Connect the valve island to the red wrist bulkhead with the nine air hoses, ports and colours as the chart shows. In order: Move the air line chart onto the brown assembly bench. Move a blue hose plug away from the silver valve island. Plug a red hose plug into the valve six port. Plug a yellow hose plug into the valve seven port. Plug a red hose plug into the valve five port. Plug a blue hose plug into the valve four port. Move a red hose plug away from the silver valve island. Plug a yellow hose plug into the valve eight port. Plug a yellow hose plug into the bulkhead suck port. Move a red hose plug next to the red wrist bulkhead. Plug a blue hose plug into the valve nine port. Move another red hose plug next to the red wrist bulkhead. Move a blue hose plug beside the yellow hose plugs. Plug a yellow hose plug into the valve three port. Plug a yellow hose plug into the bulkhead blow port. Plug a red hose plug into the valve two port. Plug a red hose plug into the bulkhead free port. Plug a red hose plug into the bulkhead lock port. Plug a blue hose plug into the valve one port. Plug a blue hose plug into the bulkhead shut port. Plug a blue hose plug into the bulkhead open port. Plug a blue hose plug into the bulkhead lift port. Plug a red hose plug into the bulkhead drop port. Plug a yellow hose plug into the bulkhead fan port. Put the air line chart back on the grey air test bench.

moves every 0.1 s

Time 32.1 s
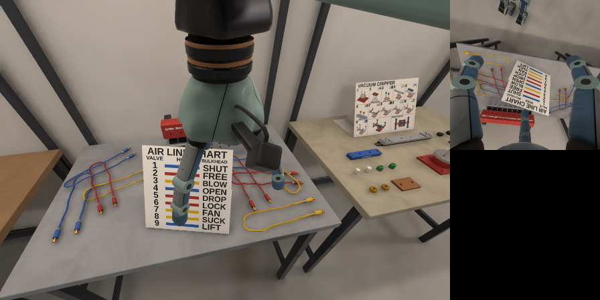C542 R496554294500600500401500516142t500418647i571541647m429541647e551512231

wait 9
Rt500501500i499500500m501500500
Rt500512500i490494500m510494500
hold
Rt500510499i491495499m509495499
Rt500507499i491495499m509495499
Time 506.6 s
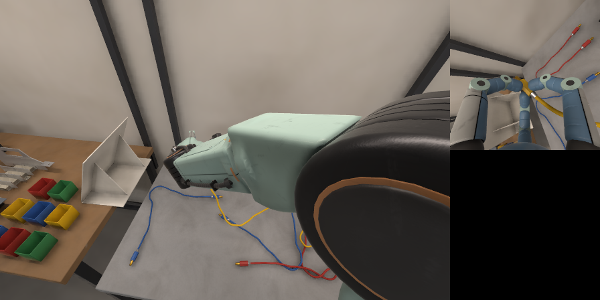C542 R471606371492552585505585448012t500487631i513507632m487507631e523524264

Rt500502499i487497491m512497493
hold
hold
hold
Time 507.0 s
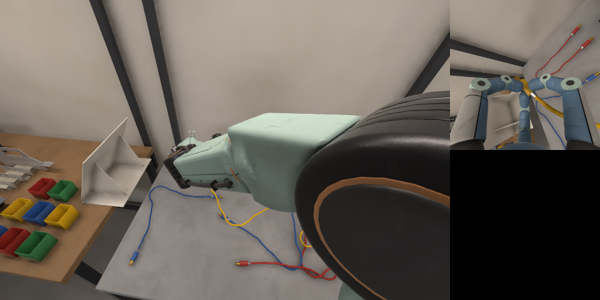C542 R471606371492552585505585448012t500488631i513507632m487507631e523524264

Rt500501500m512498493
Ri488497491
hold
Rm512498494
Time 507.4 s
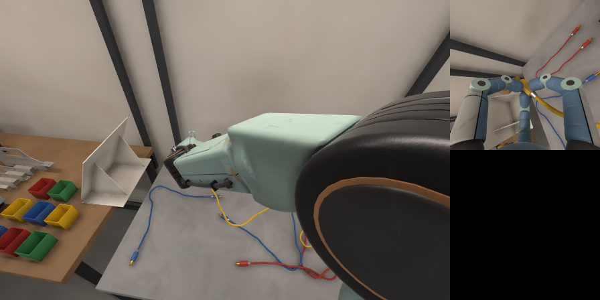C542 R471606371492552585505585448012t500488630i513507632m487507630e523524264

hold
hold
Rm511498494
hold
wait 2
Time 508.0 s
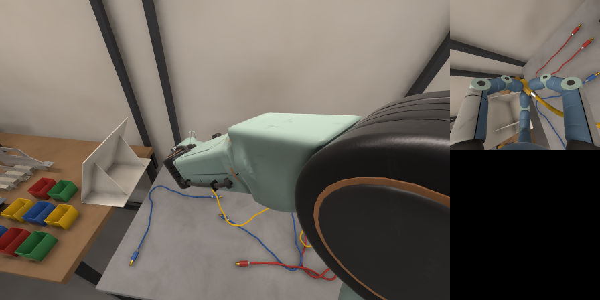C542 R471606371492552585505585448012t500488631i514507632m488507631e523524264

hold
hold
hold
R505504499497498496500t500500501m511499495
R513509497494495492500
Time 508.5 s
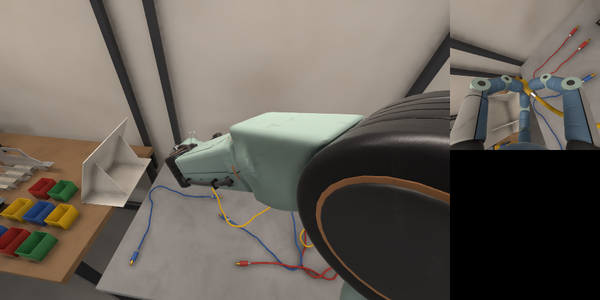C542 R472607371492554584508584446012t500488631i514507632m488507631e524524264

R522511495491490491500
R529510493489486493500m510499495
R534502493491486502500
R537491494493488513500i488497492m509499496
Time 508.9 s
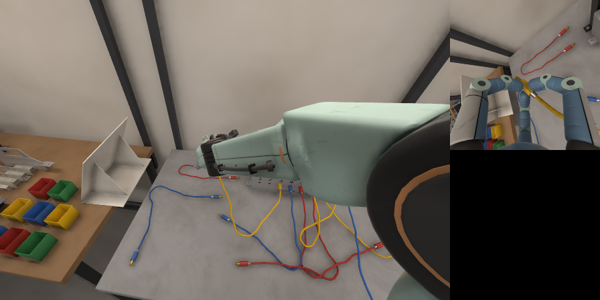C542 R485610367479566572523575438012t500488631i514507632m487507631e532520261

R539483490494490519500
R537476486497491520500i488498492m509500496
R528471487505488514500
R521467492514486506500t500499500i489498492
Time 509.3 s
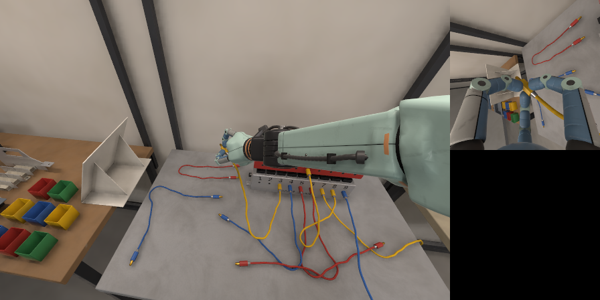C542 R497600362454558568514580441012t500488631i514507632m487507631e545515251

R527470495516491503500
R537478495513496504500m508500496
R545490492506501506500t500501500i487497491m510499495
R550502488499505507500t500502499i487496490m511498494
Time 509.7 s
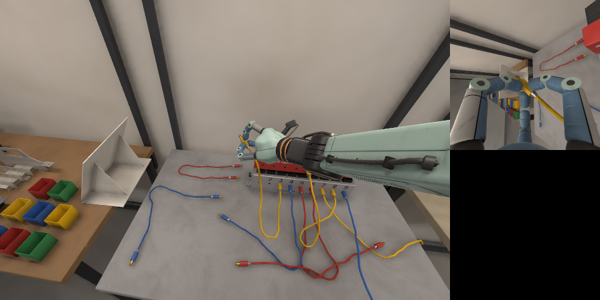C542 R516590358446541573511590457013t500487631i514507632m487507631e549513243

R551509486495508508500i486496490
R550510486494509507500
R551508489495509506500i487497491
R552506492495509506500m510499495
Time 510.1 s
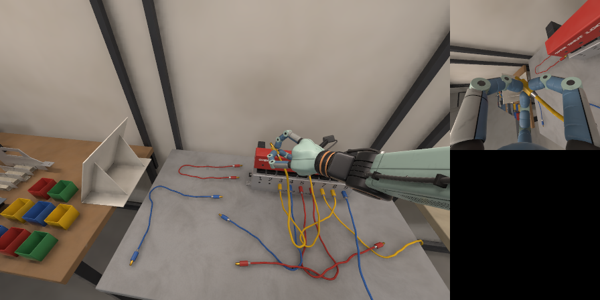C542 R538594353451541577495587451012t500488631i514507632m487507631e551513240

R552510494494509506500
R551515493493510505500
R550521492492510506500
R547524492492511507500
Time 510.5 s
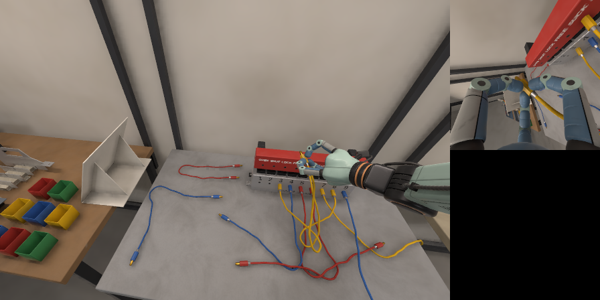C542 R561601349458544580480581445012t500488630i514507632m487507631e555514243

R547526496491513506500
R546526501491514506500
R545527506492515506500
R544527510493515505500t500500501
